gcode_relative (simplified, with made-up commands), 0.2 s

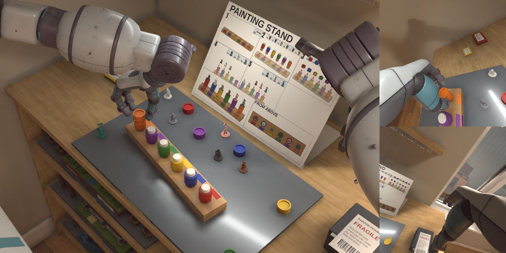R 705 -207 400, 12 1 -99, 99 -10 12, 119, tips 21 -14 152, 30 130 154, 6 130 155. L 583 359 103, 0 0 -100, 40 -92 0, 37, tips 21 -29 154, 33 -87 155, 9 -87 154. Camera 55 -473 997, 46 55 -70, 76 -64 0

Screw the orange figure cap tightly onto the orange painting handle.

T1 G91 G1 X0.0 Y0.1 Z0.0
T2 G91 G1 X0.0 Y0.1 Z0.0 A0.0 B0.0 C0.0 S27.1
T2 M100 (thumb) 0.1 -5.7 0.0
T2 M100 (index) 0.0 5.4 0.0
T2 M100 (middle) 0.3 6.0 0.0
